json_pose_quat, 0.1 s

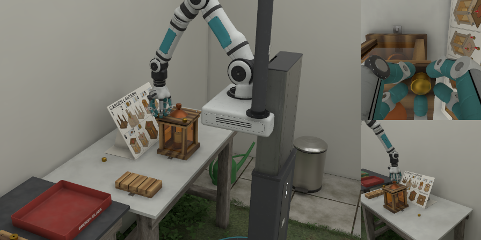R 506 -58 224, 0 0 -100, 59 -80 0, 33, tips 0 -25 147, 23 -8 146, 15 20 147, -15 20 146, -23 -8 147. Base. Camera -486 1676 1073, 41 -81 -41, -89 -45 -1
{"arm": {"position": [0.506, -0.058, 0.224], "rotation": [0.000, -0.950, -0.313, 0.001], "gripper": 0.033, "thumb": [0.000, -0.025, 0.147], "index": [0.023, -0.008, 0.146], "middle": [0.015, 0.020, 0.147], "ring": [-0.015, 0.020, 0.146], "little": [-0.023, -0.008, 0.147]}, "base": [0.000, 0.000, 0.000]}

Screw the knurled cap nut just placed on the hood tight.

{"arm": {"position": [0.507, -0.058, 0.224], "rotation": [0.000, -0.853, -0.523, 0.001], "index": [0.024, -0.008, 0.146], "little": [-0.024, -0.008, 0.147]}}
